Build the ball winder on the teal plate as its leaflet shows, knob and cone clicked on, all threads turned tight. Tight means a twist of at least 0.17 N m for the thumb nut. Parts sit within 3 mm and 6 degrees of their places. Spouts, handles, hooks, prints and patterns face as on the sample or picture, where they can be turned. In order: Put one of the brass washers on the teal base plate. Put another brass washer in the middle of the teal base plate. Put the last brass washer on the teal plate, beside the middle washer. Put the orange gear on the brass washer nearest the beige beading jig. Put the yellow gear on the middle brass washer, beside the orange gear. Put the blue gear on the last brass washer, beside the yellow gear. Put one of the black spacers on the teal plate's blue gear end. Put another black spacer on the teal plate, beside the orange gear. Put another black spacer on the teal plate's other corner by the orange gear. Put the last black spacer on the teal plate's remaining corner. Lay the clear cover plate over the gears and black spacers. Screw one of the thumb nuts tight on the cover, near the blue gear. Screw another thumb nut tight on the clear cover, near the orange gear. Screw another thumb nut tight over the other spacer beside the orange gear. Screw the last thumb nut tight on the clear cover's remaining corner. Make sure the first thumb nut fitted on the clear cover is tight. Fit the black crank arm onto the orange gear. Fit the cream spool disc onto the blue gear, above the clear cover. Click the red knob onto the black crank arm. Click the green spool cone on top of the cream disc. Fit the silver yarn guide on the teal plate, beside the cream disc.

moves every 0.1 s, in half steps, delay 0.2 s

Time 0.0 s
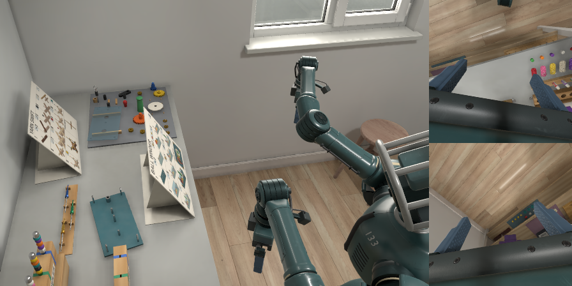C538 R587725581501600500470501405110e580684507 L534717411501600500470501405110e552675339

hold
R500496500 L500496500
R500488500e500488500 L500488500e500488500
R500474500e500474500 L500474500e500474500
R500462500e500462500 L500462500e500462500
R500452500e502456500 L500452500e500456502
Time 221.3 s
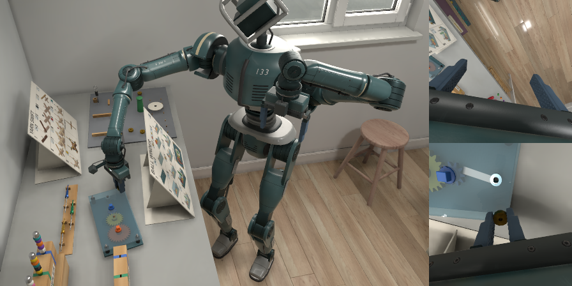C538 R410780527500600501440499580022e420694594 L551676484500600501585500447110e622644491

R502502502500616500500e500496498
R502502502500616500500
R502502502500616498500
R502502502500616498500
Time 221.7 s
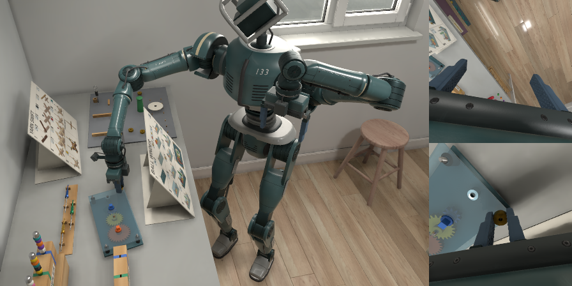C538 R410780527500600501519499598022e420694594 L551676484500600501585500447110e622644491

R502502502500608500510
R502502502502570500508
R500500500500528498500
R500500498
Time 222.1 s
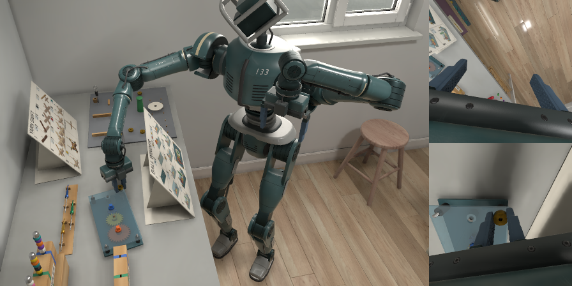C538 R410780528500600501584500554023e420694594 L551676484500600501585500447110e622644491

R500500500500492500500
R500500500500454500500
R500500500500412500500
R500500500500388500500
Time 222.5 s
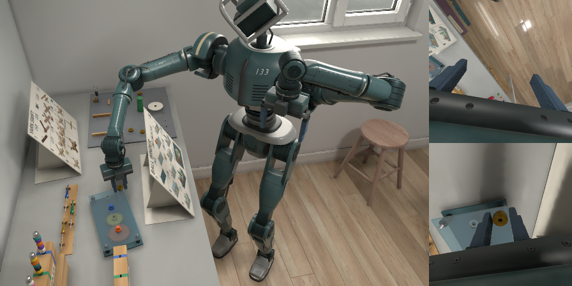C538 R410780528501600501590499544030e420694594 L551676484500600501585500447110e622644491

R500500500500384500500
R500500500500384500500e499492496
R500500500500384500500
R502500498498384500500
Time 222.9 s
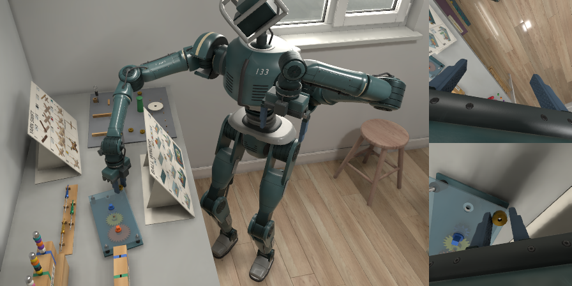C538 R410780528501600502539498592030e421694594 L551676484500600501585500447110e622644491

R500500500500384500500
R500500500500384500500
R500500500500384500500
R500500500500384500500
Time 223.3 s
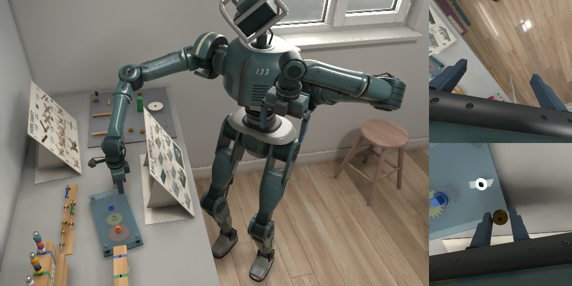C538 R410780528500600501458499591030e420694594 L551676484500600501585500447110e622644491

R498500500500384500500
R500500500500384500500
R500500500500384500500
R500500500500384498500
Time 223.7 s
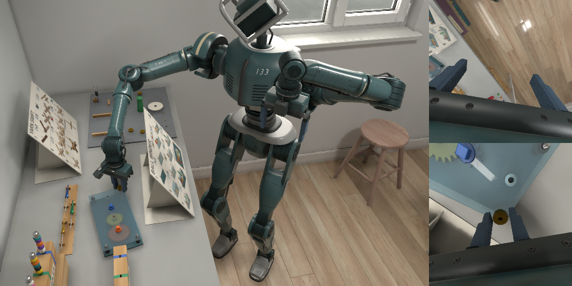C538 R410780528500600502405500531030e421694594 L551676484500600501585500447110e622644491

R500500500500386498500e500494498
R500500500500384500500
R502500498500384500500
R500500500500384500500
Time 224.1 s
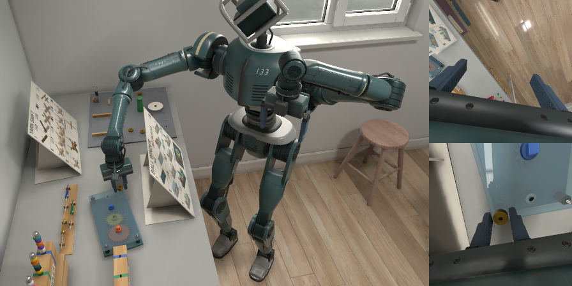C538 R410780528501600501413501451030e420694594 L551676484500600501585500447110e622644491

R500500500500392500500
R500500502500430500500
R500500500
hold
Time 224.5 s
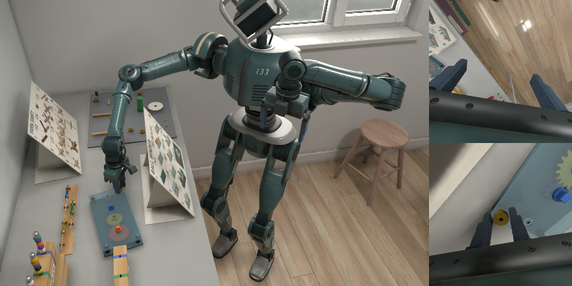C538 R410780528500600501476501403030e420693594 L551676484500600501585500447110e622644491

R500500500500500500471
hold
hold
hold
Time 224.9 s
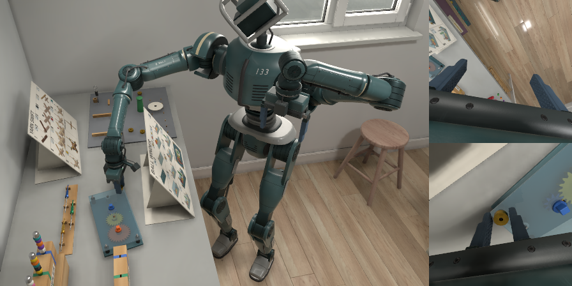C538 R410780528500600501488501401030e420693594 L551676484500600501585500447110e622644491

hold
hold
R498500502500546500500
R498500502500594500500
R498500502500616500500e500498498
